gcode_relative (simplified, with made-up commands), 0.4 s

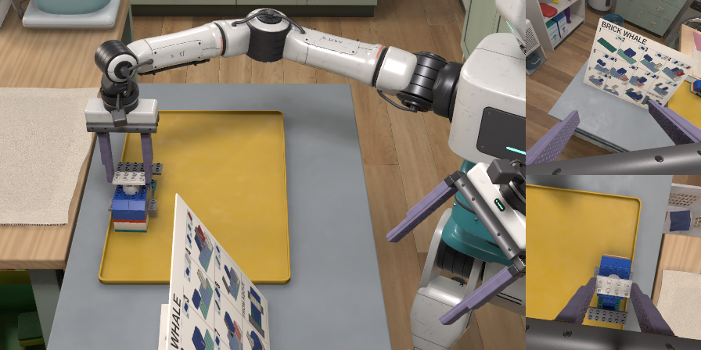R 360 -707 114, -1 0 -100, 47 -88 0, 63. L 541 -53 323, 38 -53 -76, -51 -81 30, 128. Base. Camera 1401 172 1185, -68 -38 -62, -49 87 1

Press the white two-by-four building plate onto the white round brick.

T1 G91 G1 X0.0 Y-0.4 Z-8.3 A0.0 B0.0 C0.0 S52.7
